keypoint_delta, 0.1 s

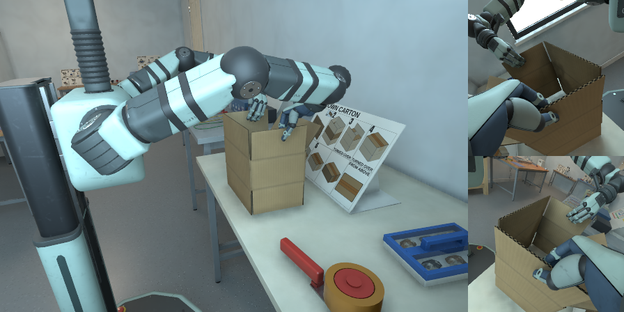R 125 251 745, -39 91 -16, -34 1 94, 0, tips 13 31 104, 15 42 104, 4 41 105, -10 41 101. L 44 252 979, -40 90 -15, -32 2 95, 0, tips 13 -32 104, 18 -42 105, 4 -44 105, -10 -45 102. Base. Camera 1282, -2 38 93, 100 5 0

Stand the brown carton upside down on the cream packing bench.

R499505500501501500501501500t504528486i502492496m501488492r501495497 L500506501500499499500499499t505469484i498518491m500506497r501508496 B500500500
